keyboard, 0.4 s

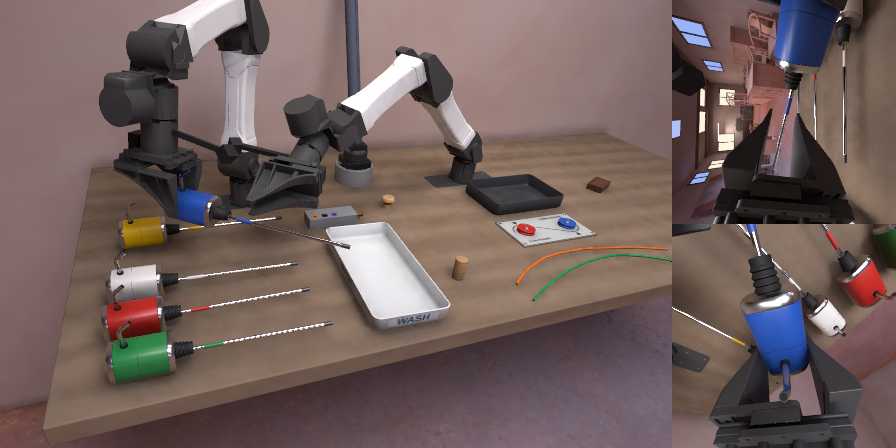R -230 391 684, -7 99 -13, -27 -14 -95, 50. L -112 377 684, -28 30 -91, 7 95 29, 30. Camera 520, 4 51 86, 100 -7 0

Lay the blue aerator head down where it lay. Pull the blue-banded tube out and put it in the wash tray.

R> s1 x5 L> a5 f15 s28 i1 x30
